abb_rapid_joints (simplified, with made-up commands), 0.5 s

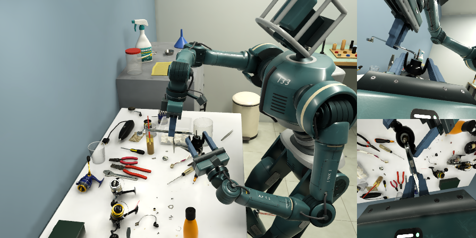R joints 103 4 -87 73 -87 93 -95, 506 47 1035, 16 3 -99, 27 96 7, 11. L joints 5 18 -9 108 -53 56 -77, 426 71 1009, 22 -88 43, -97 -20 9, 56. Torso joints 353. Base. Camera 691 967 1609, -19 -85 -49, -97 23 -2
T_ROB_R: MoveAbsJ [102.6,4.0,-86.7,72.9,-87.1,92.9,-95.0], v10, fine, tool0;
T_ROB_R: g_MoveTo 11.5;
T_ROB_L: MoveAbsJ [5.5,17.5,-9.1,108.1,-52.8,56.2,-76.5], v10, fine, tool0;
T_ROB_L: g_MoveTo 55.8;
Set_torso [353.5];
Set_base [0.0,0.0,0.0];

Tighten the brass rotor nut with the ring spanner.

T_ROB_R: MoveAbsJ [103.8,4.4,-87.7,77.1,-90.0,91.8,-92.4], v40, fine, tool0;
T_ROB_R: g_MoveTo 0.0;
T_ROB_L: g_MoveTo 46.4;
